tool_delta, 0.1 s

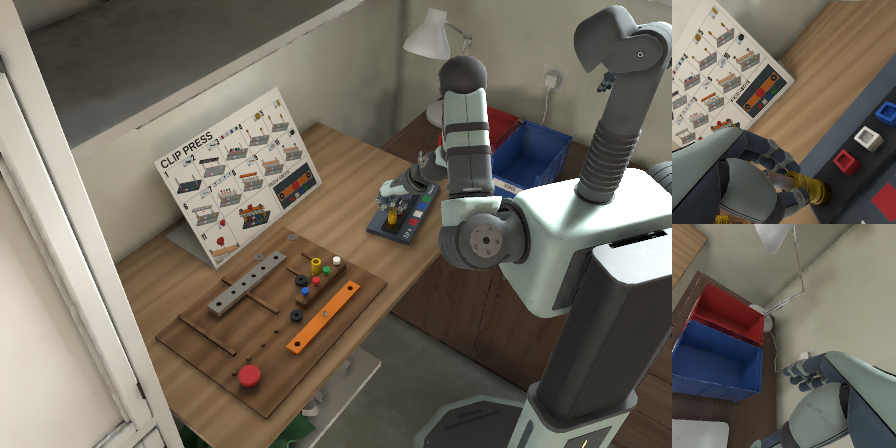R 672 774 1260, 0 100 0, -30 0 95, 81, tips 13 -10 103, 18 89 104, 3 90 105, -11 90 102. L 140 1008 1122, 1 100 0, 90 -1 -43, 14, tips 13 -25 104, 20 -51 105, 5 -53 105, -9 -37 46. Base. Camera 1091, 0 69 73, 100 0 0

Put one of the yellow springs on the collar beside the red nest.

R500500500 L500500500500500500501t500501500i500499500m500499500r500500500 B500500500
